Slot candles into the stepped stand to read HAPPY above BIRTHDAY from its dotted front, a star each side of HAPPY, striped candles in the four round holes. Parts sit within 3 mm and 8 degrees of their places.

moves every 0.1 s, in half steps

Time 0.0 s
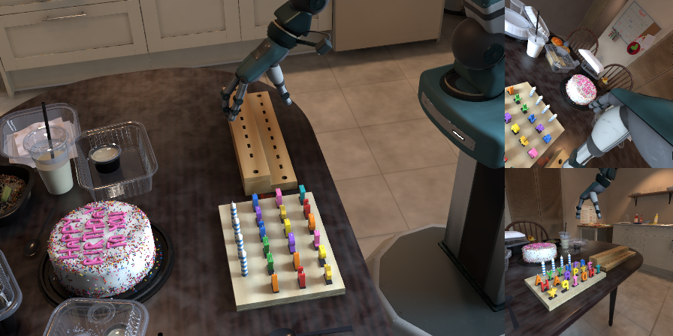C539 R492686524500600500406500466096t515488623i521606624m504606625e594599564

hold
hold
R500502500e496494498
Re495486497
Re490480498
Re488476497
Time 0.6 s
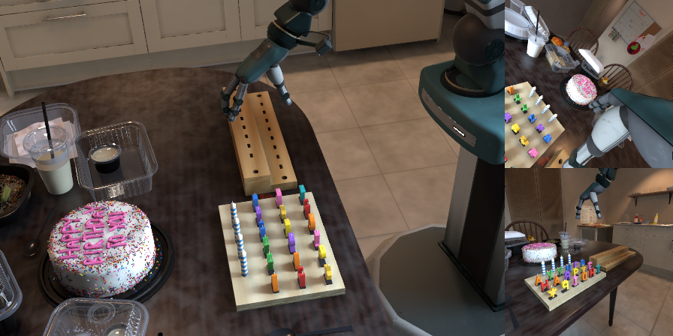C539 R492687524500600500406500466096t515488623i521606624m504606625e593596564

Re485470495
Re483466494
Re481464493
Re479464492
Re477464492
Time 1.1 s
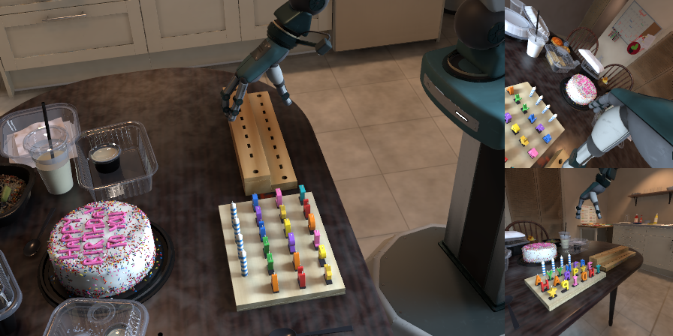C539 R492686524500600500406500466096t515488623i521606624m504606625e589588562

Re477464492
Re477464492
Re477466492
Re479472492
Re483476494
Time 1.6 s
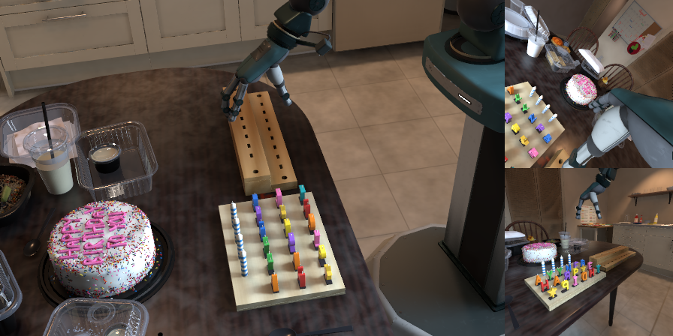C539 R492687524500600500406500466096t515488623i521606624m504606625e583579560

R500498500e485480495
Re488484497
hold
hold
hold
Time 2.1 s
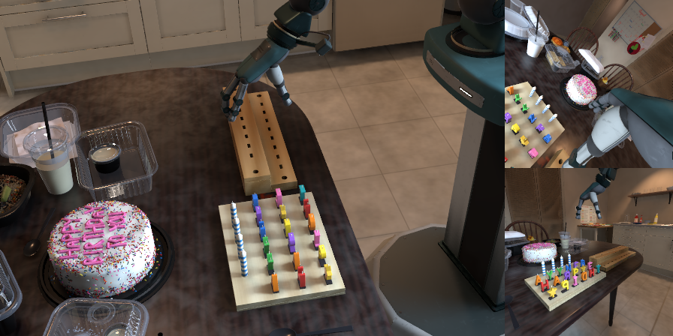C539 R492687524500600500406500466096t515488623i521606624m504606625e580576559

R492518489500498500500t500511501i500489501m500488500
R481542480
R471566469500496500500t500512501i500487501m500488500
R467578462500496500500t500512500i500489500m500488500
R466584460500494500500t500512500i500489500m500488500
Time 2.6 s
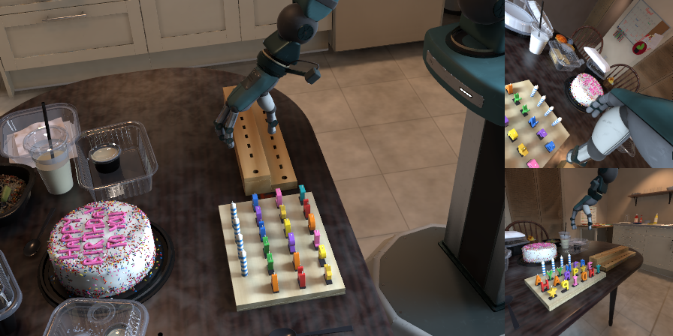C539 R486701517501600500407501464070t515504625i521589626m504590625e569582554

R465588457t500512500i500490500m500488500
R463588456499496502500t500512500i500489500m500488500
R464584459499496502500t500511500i500489500m500488500
R470570464499496502500t500510500i500488500m500488500
R478554472t500509500m500493500
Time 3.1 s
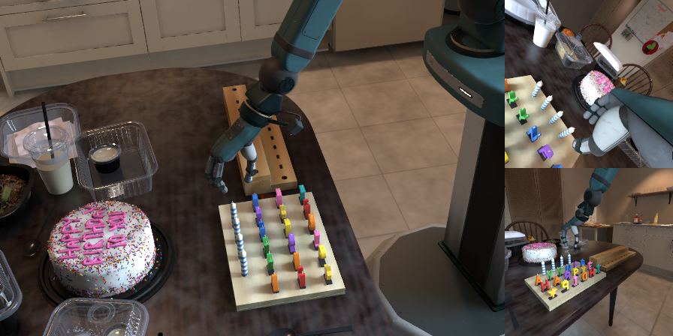C539 R477721507501600500408501460036t515520625i521572626m504571626e552598544

R488530483499498502500t500508500i500494500m500495500
Rt500503500i500496500m500496500
R500500500t500503500
Rt500505499i500495499m500497499
Rt500501500i500499500m500499500
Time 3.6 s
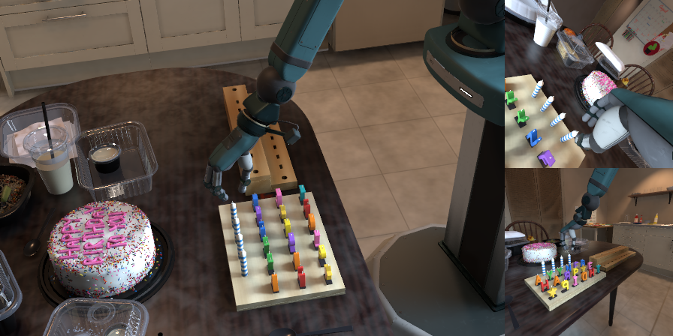C539 R476724506500600500409500459023t515528624i521565625m504566625e550601543

Rt500501500
R500504500
R497526501
R497552501
R497564501
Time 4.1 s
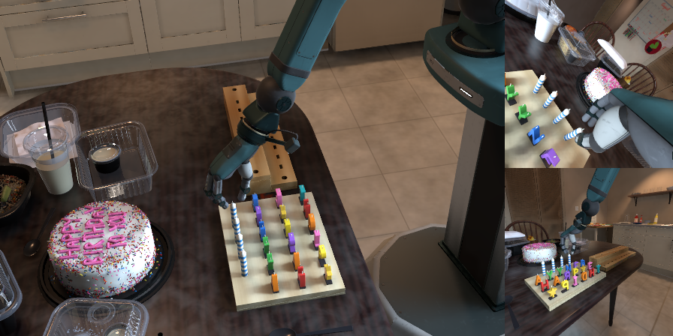C539 R476731506500600500409500459023t515527624i521566626m504566625e547605542

R497562501
R499540502
R500518500
R500504500
hold
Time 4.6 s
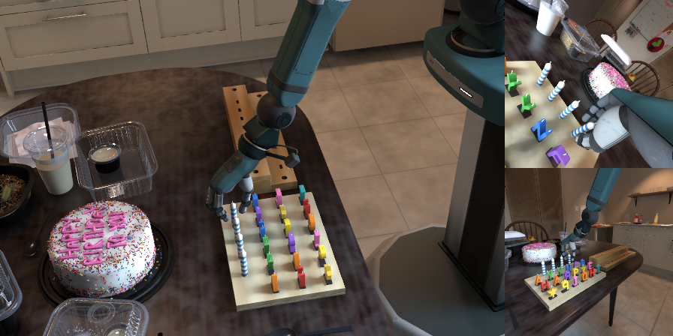C539 R476738506500600500409500459023t515527624i521566626m504566625e543611540

hold
hold
Rt500505500i500494500m500495500
R503500499
Rt500505500i500493500m500494500
Rt500505500i500493500m500494500
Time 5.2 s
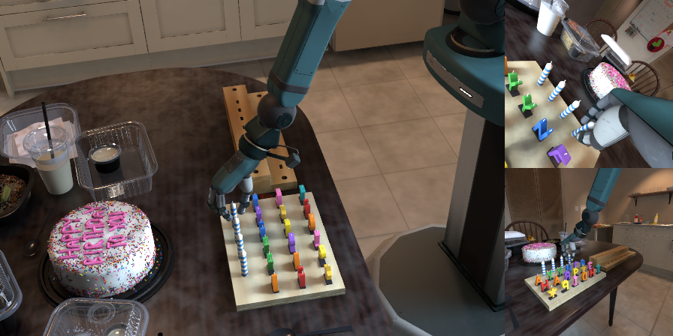C539 R476738506500600500409500459013t515532624i521560626m504561626e543611540

Rt500504500i500493500m500494500
Rt500505500i500493500m500494500
Rt500505500i500494499m500494500
R500496500t500501500i500496499m500496500
R500484500t500504499i500496499m500499499
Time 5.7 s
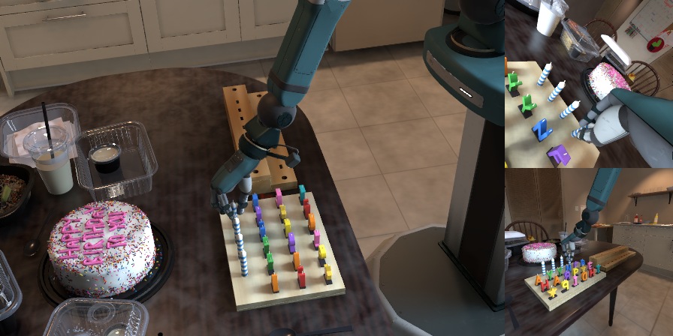C539 R476738506500600500409500459004t515534625i521553626m504555627e543611540

R500468500
R501444503
R506426507
R523430531500504500500
R543448555500508500500
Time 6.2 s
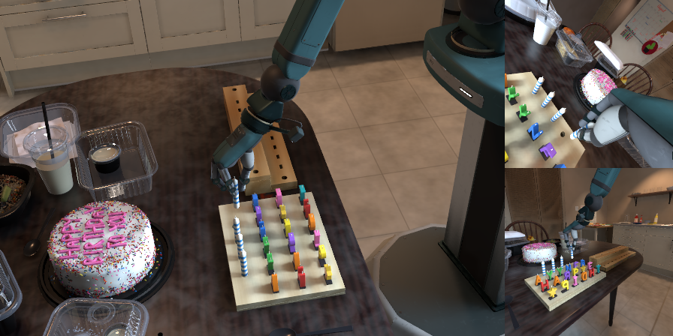C539 R479723510500600500408499461004t515535625i522553626m504556626e550600544

R556474573501510498500
R562492580501512498500
R565500583501512498500
R566500586500514500500
R565502588500514500500
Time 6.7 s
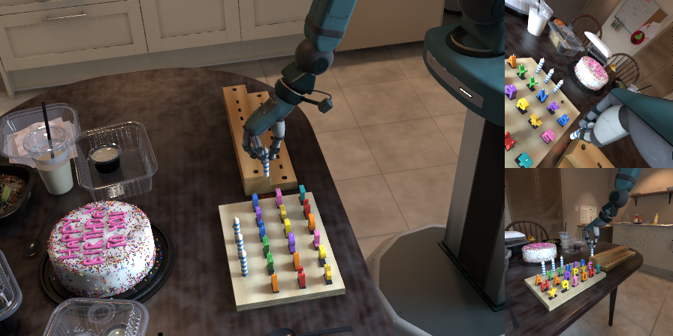C539 R496721531499600499404499472004t515535625i522553626m504556626e558590553

R560508583501514498500
R545524563501512498500
R528538540501508498500
R510532520
R503516508
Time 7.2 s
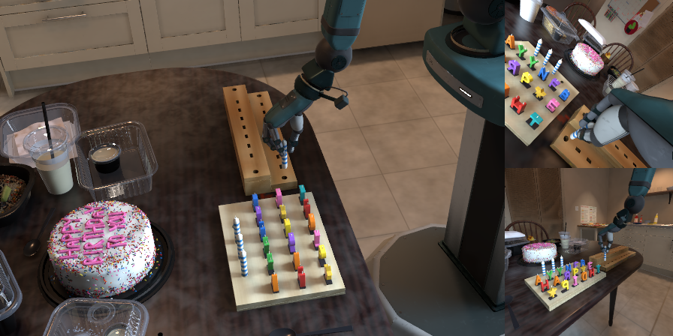C539 R504727542500600500402500479004t515535625i522553626m504556626e557590558

R501504503
hold
hold
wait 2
R497502501498504499500
R497506501494508499500
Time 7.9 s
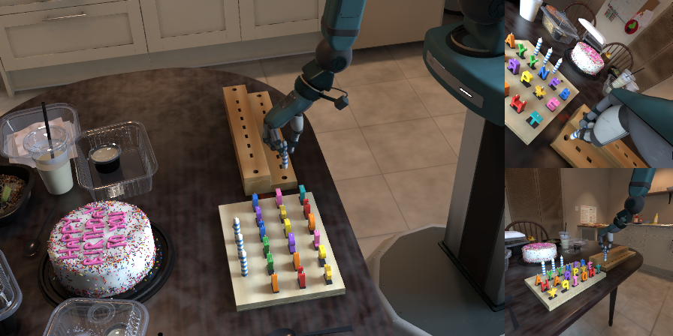C539 R504727542501600499402500480004t515535625i522553626m504556626e556590558

R496512503494510499500
R496514503495510497500
R496512500496506498500
R498508499
hold
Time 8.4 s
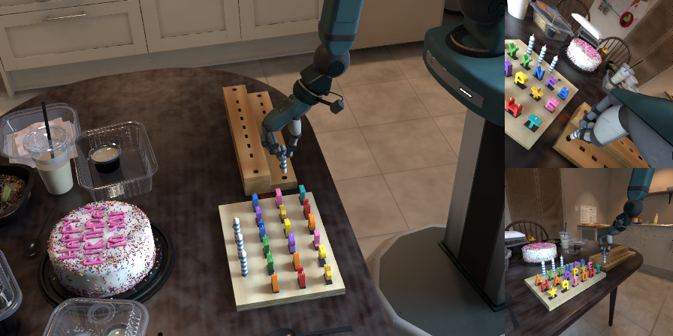C539 R503730542502600495401501486004t515535625i522553626m504556626e553593557

hold
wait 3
R500512500
R500522500
R500530500
R500528500
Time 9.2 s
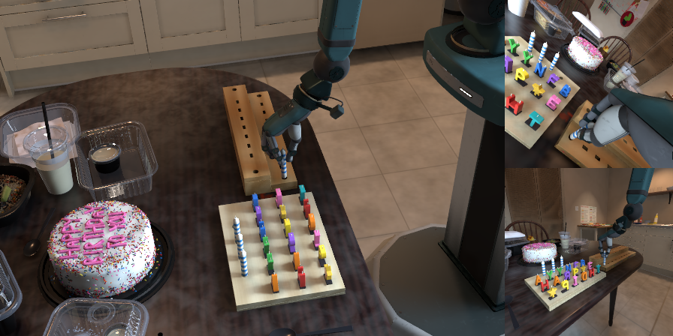C539 R503734542501600495401501486004t515535625i522553626m504556626e550596557

R502522501
R500512500
R500506500
hold
hold
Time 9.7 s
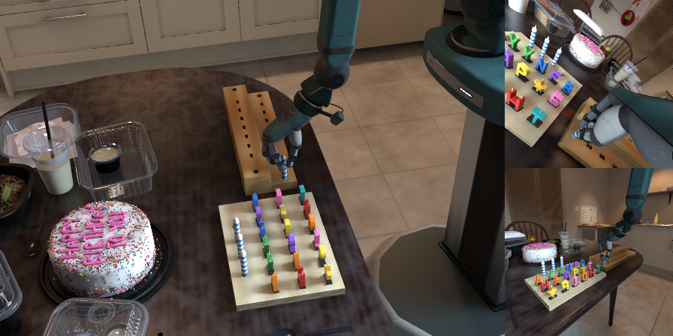C539 R503737542501600495401501486004t515535625i522553626m504555626e548598556

Rt501502499i500499499
Rt499500500i500501500m500500501
Rt500498500i500502500m500502500
Rt500496500i500504500m500505500
Rt500490499i500514500m500511499
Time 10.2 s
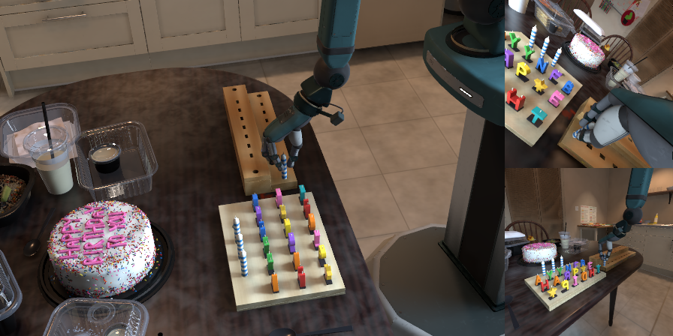C539 R503737542502600495401501486009t515532625i522555626m504558626e548598556

Ri500514499
Rt500496500i499510500
Rm500502500
hold
Ri500499500
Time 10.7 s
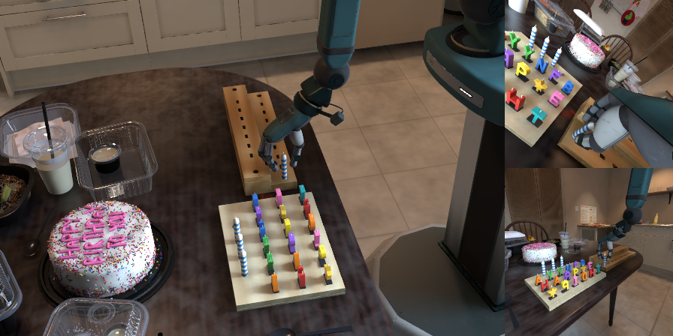C539 R503737542501600495401501486025t515526625i521567626m504567625e548598556

R500484500
R499456497
R490442478500496500500
R474448446500486500500
R457466418502480501500
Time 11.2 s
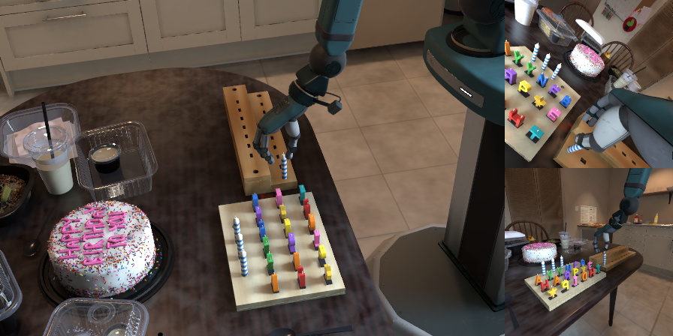C539 R500727535501600496402500480025t515527625i521567626m504567625e555592556

R446484404502478501500
R446496398502476501500
R445500395504478502500
R445500395502478501500
R447500396501480503500
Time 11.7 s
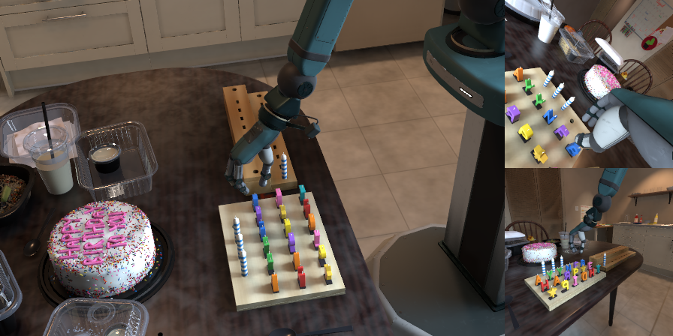C539 R485726510501600499408501461025t515527625i521567626m504567625e552597545

R450502404501484503500
R459504419501486503500
R474506443501490503500
R488504470
hold
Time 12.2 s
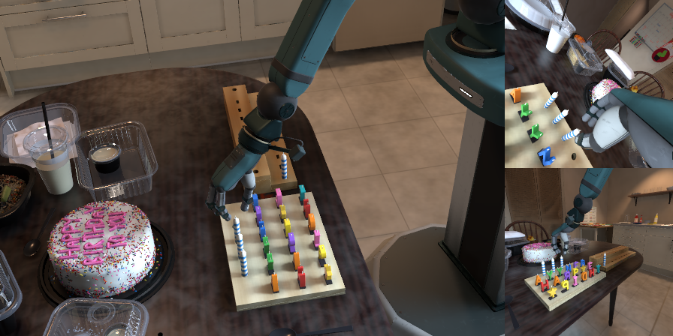C539 R478727495500600500412501453025t515527625i521567626m504567625e549605537

R500502500
hold
hold
hold
R500520500
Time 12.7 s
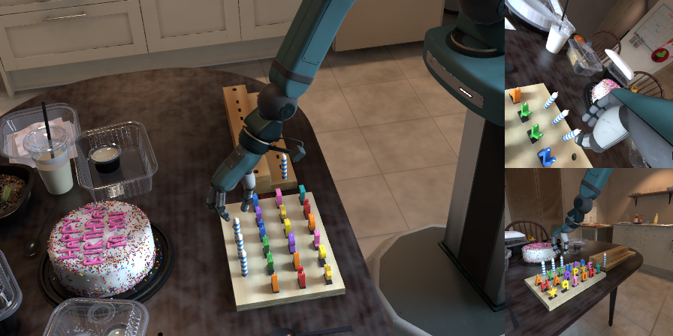C539 R478727495500600500412500453025t515527625i521567626m504567625e549605537

R501542498
R502554501
R500548500
R500530500
R500514500
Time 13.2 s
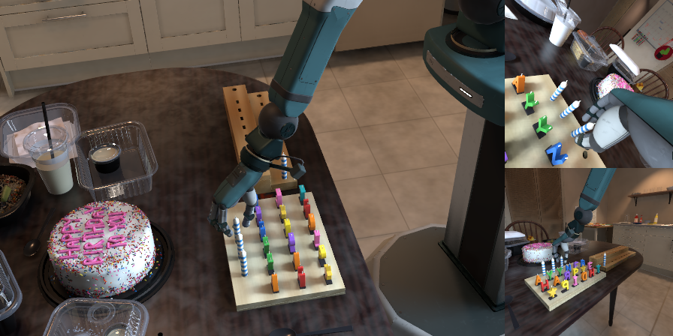C539 R478738494500600500412500453025t515527625i521567626m504567625e545612535

hold
R502502501
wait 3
Rt500506500i500493500m500495500
hold
Rt500506500i500493500m500495500
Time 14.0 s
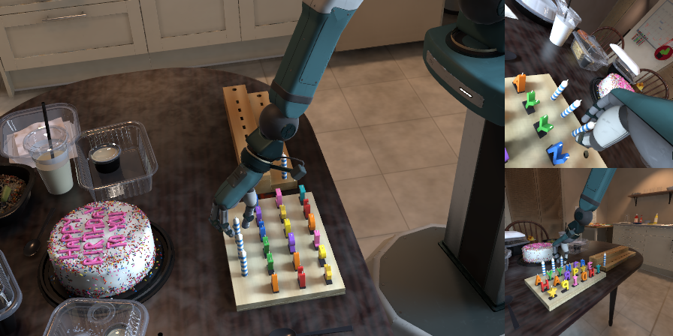C539 R478738495500600500412500453020t515529625i521564626m504564625e545612535

Rt500506500i500492500m500495500
Rt500506500i500493500m500495500
Rt500506499i500492499m500495500
Rt500506500m500495500
Rt500503499m500499500
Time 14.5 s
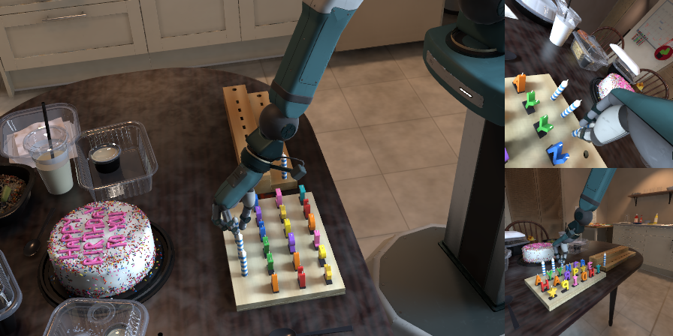C539 R478738495500600500412500453004t515536625i521553626m504557626e545612535

Rt500504499m500499499
hold
hold
hold
hold
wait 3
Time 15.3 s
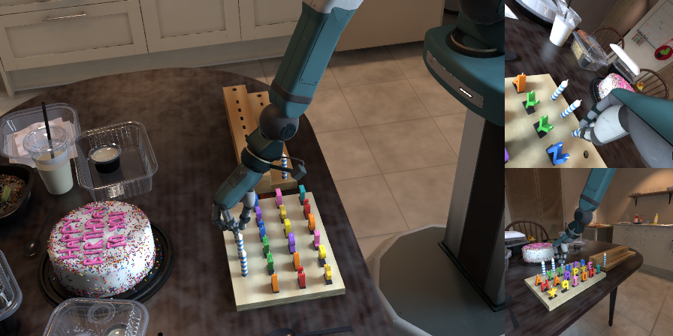C539 R478738495500600500412500453003t515537625i521552626m504558626e545612535

R499492502
R499478502
R500456500
R500436500
R503428517500502500500
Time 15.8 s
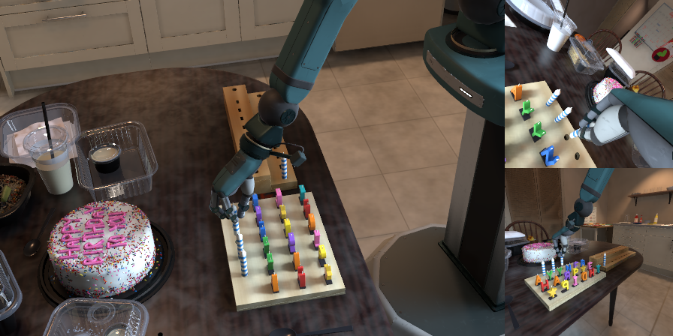C539 R478728495500600500412500453003t515537625i521552626m504558626e548607536

R509438546500508500500
R515458576500512500500
R518480593501514498500
R521494601501516498500
R520500602500518500500
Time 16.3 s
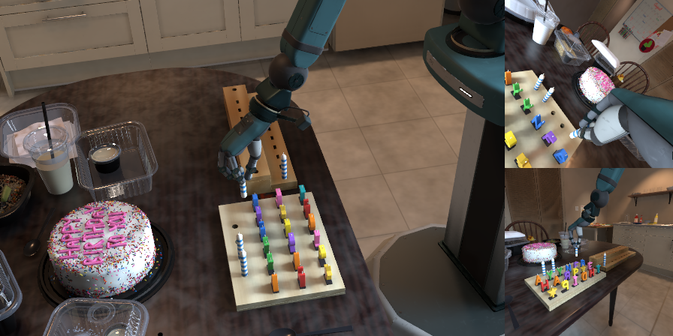C539 R483721516500600500407500464003t515537625i521552626m504558626e553596546

R522500603500520500500
R520500602501520498500
R518504594501518498500
R514512577502514501500
R508514553502510501500
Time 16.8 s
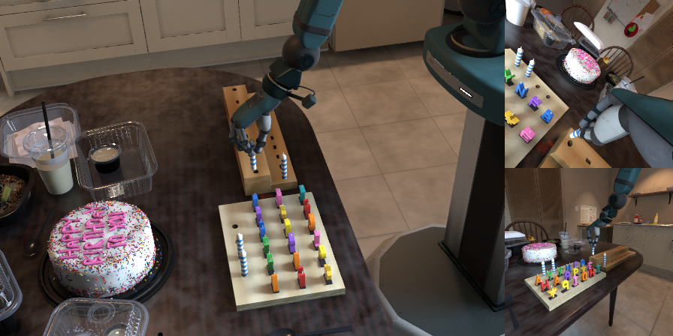C539 R487722538500600500402499478003t515537625i521552626m504558626e555591556

R503512526
hold
hold
R499500502
hold
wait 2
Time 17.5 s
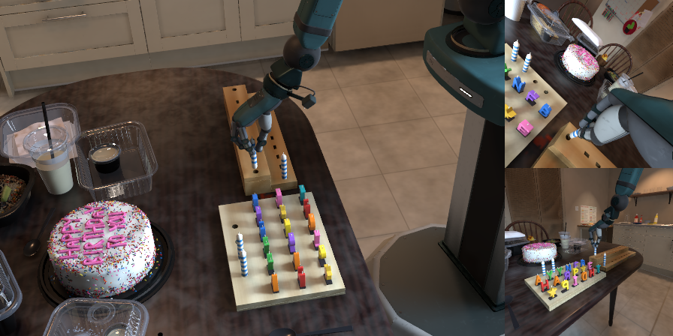C539 R487723540500600500402500479003t515537625i521552626m504558626e554592558

R503500499502496501500
R505502498505492503500
R504506497
R501508498
R500510500
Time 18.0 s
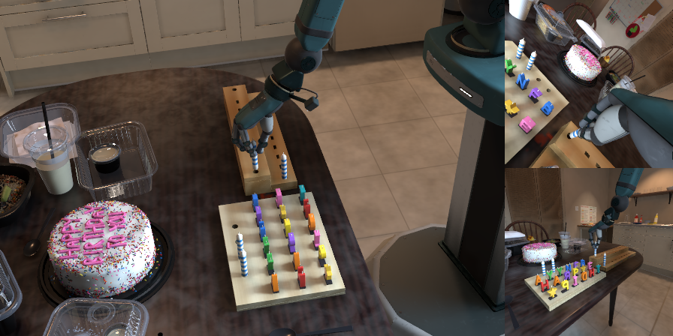C539 R488725540499600502403499476003t515537625i521552626m504558626e553593557

R500512500
R500518500
R500524500
R500520500
R500514500
